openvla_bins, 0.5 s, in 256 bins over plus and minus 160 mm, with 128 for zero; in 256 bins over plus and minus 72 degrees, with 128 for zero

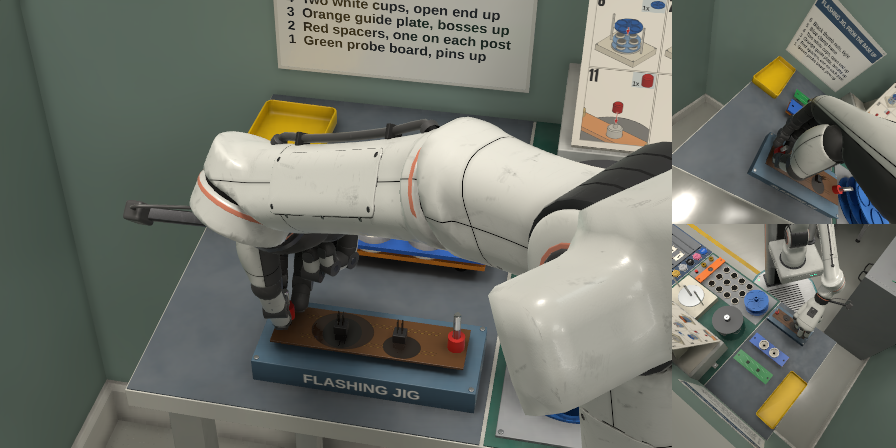R -54 84 1194, 3 78 63, 22 -62 75, 8, tips 22 52 176, 34 81 178, 9 81 178, -14 57 86, -30 57 77. Base. Camera 892, -3 -77 -63

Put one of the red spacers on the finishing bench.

118 92 110 128 128 128 0 128 128 128 128 128 128 128 128 128 128 130 125 127 129 125 128 128 128
